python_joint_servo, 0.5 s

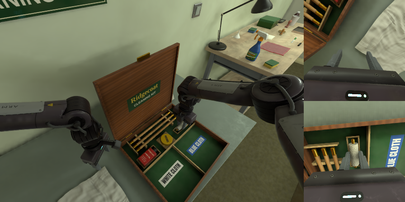R joints 88 15 -125 59 -58 16 5, 588 -160 33, 0 0 -100, -72 -69 0, 23. L joints 96 51 -117 120 -69 -8 -127, 378 202 101, 0 0 -100, -97 24 0, 68. Torso joints 827. Base. Head 0 46. Camera 138 1 689, 69 0 -72, 0 -100 0
right.servo_j([1.541, 0.266, -2.182, 1.026, -1.008, 0.278, 0.088])
right.gripper.move(0.023)
left.servo_j([1.675, 0.896, -2.035, 2.102, -1.203, -0.137, -2.223])
left.gripper.move(0.068)
torso.move(0.827)
base.move(0.000, 0.000, 0.000)
head.move(0.001, 0.798)

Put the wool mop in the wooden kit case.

right.servo_j([1.518, 0.245, -2.190, 0.982, -1.002, 0.294, 0.075])
right.gripper.move(0.017)
left.servo_j([1.675, 0.894, -2.035, 2.097, -1.203, -0.135, -2.225])
head.move(-0.001, 0.798)
